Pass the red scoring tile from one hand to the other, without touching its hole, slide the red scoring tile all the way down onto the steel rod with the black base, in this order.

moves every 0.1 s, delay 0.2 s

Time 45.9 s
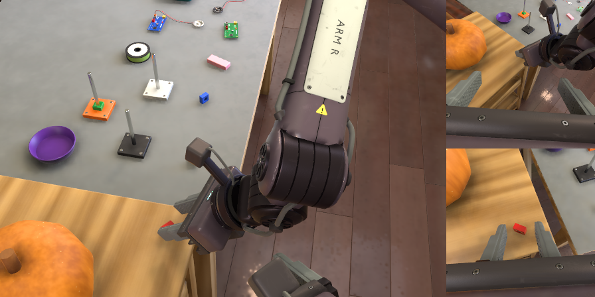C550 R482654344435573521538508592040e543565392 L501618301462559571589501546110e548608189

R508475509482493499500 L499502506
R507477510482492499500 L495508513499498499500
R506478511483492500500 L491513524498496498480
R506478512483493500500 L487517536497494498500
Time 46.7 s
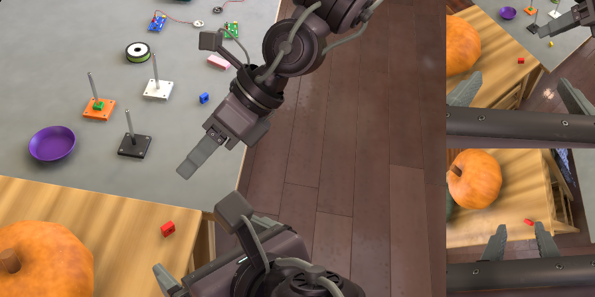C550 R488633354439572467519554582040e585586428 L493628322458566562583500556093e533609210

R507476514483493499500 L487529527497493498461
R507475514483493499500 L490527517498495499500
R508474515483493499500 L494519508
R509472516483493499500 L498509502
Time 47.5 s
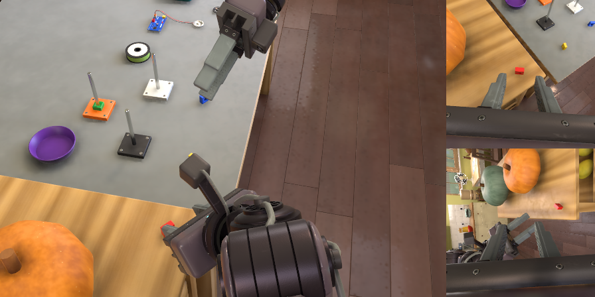C550 R494612368452546426507587550040e602600431 L487643335455571554577500564040e528612226

hold
hold
hold
hold
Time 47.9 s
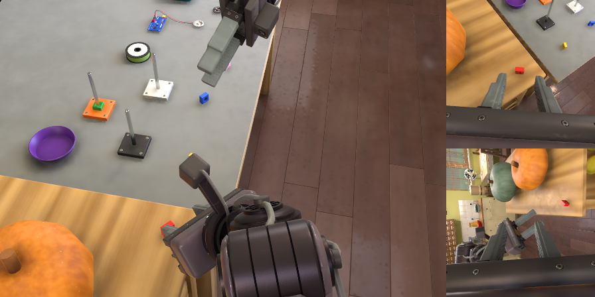C550 R494610369453544424506588547040e602601431 L486643335455571554577500564040e528612226

L502498499
R501500498 L502498498
L502498498
hold
hold
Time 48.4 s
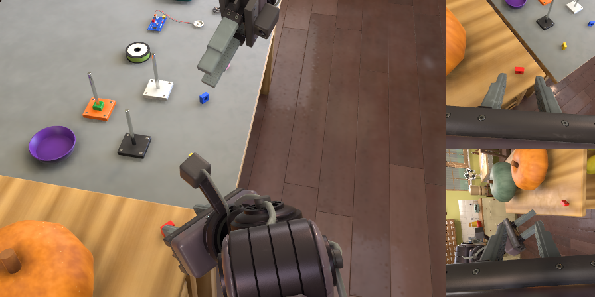C550 R494610369453544424506588547040e602601431 L487643335455571554577500564040e528611225

L499507502
L496517505
L493528508
L491533510
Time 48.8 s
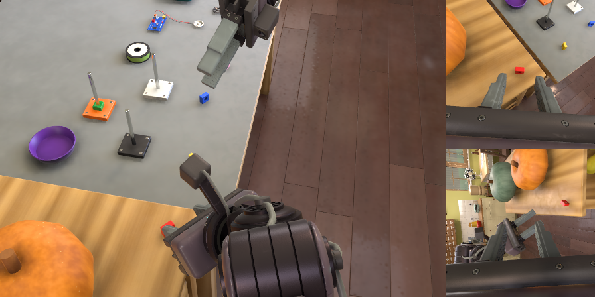C550 R494610369453544424506588547040e602601431 L486645336455571554577500564040e528613226

L491529511
L492522510501501500500
L493515509
L495511507
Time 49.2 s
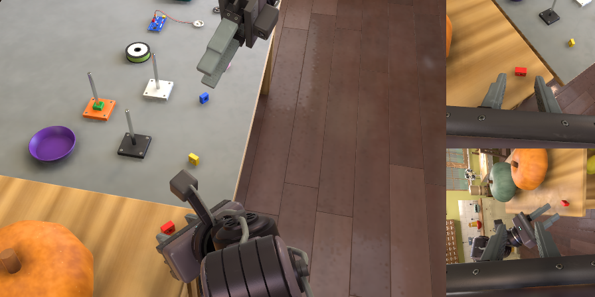C550 R494610369453544424506588547040e602601431 L482658341455571554577500564040e529618230

L497506505
L498503503
L500501501
hold
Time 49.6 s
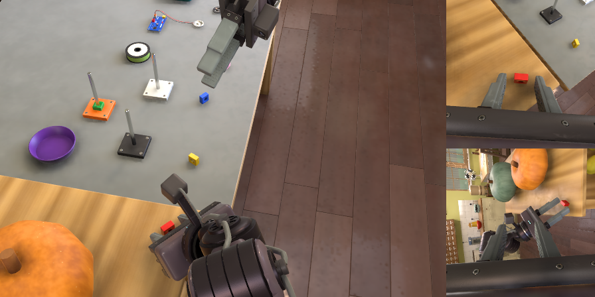C550 R494610369453544424506588547040e602601431 L479663344456571555577500563040e529620232

hold
hold
L501499499500500500474
hold
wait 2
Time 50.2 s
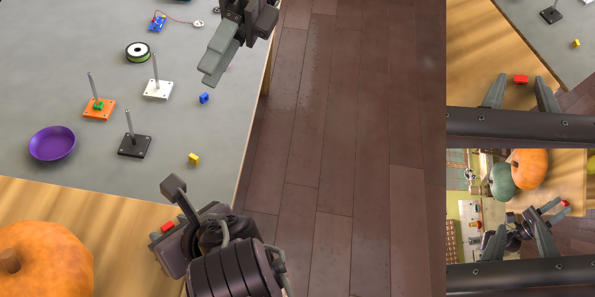C550 R494610369453544424506588547040e602601431 L479663344456571555577499563040e529620232

hold
hold
hold
hold
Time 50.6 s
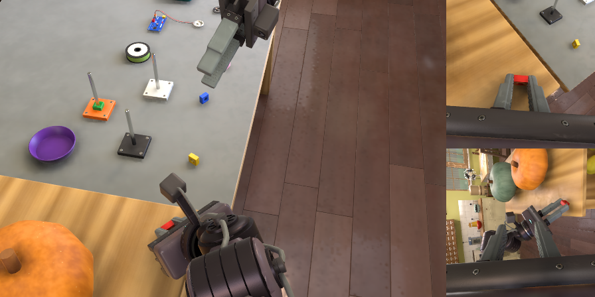C550 R494610369453544424506588547040e602601431 L479663344456571555577499563019e529620232

R499500497 L501494498500500500493
R496503494500499500500 L502486497
R491507489500496499500 L503474495502500501500
R486510486500494499500 L504463494506501501500
R483512484499493499500 L502460494509502501500
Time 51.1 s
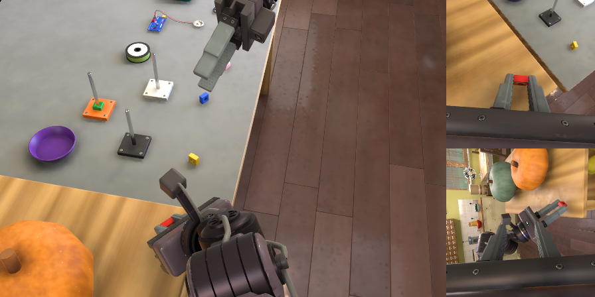C550 R492612367456545422506588547040e599598431 L479657344455570556577499563019e528618231

R483513484499492500500 L499463495512503502500
R484513484499492500497 L498470496514504502500
R484513484500492499500e469479492 L497477497515504502500
R485512483500492499500 L495482498516503502500
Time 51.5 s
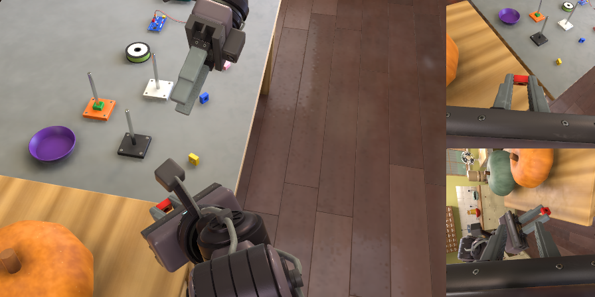C550 R484618360466544417501589546040e588591430 L479642342456558568580491559019e530617223

R486511481499492500500 L494483497516503503500
R490512481499493500500 L495483496514503503500
R494509484500496500500 L497481496511502502500
R498505489 L499485497507502501500
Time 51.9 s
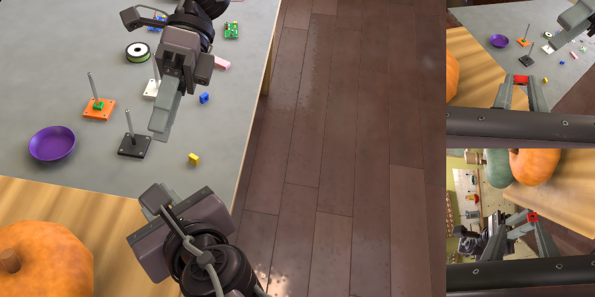C550 R477624352477544413496589546040e575585425 L476634341458540582583481552019e534623216

R501501495500500500500
L501498499
hold
hold
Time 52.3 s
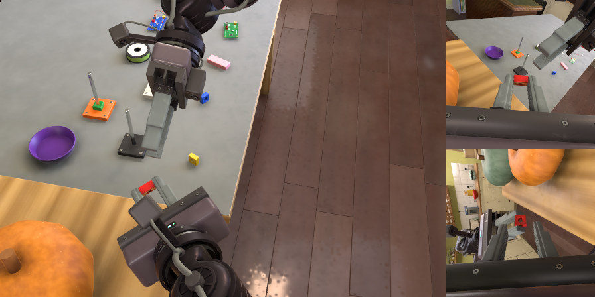C550 R476625350478544413496589546037e573584425 L476630340459534585584479549019e535624214

hold
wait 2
R501499499
R499501494
R497505486
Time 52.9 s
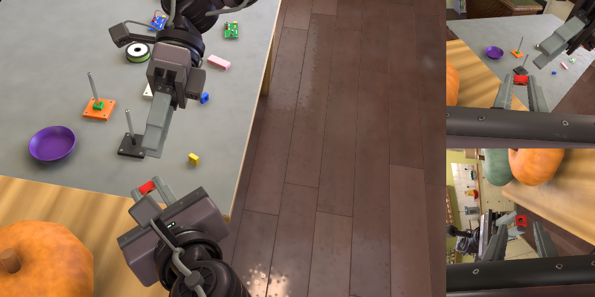C550 R476625350478544413496589546037e573584425 L476630340459534585584479549019e535624214

R496509480
R496510479
R497508483
R499504489
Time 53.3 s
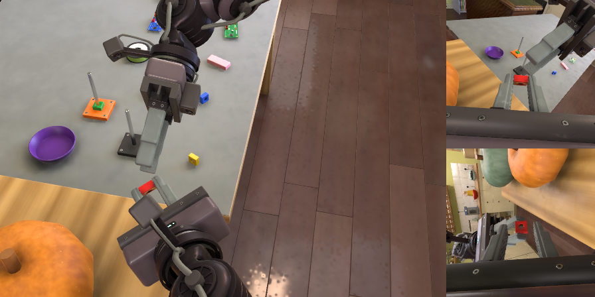C550 R474629343478544413496589546037e569585423 L476630340459535585584479549019e535624214

R501501494
hold
R501499498
R501500499500500500476
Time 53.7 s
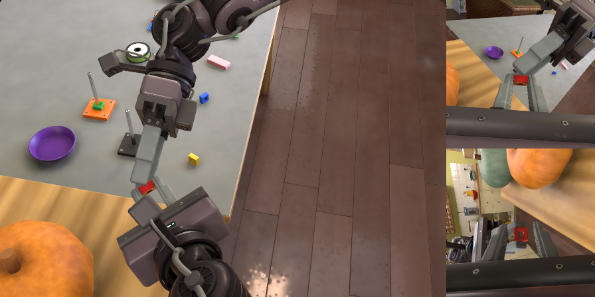C550 R474630340478544413496589546037e567585422 L476630340459534585584479549019e535624214

hold
R501499499
hold
hold
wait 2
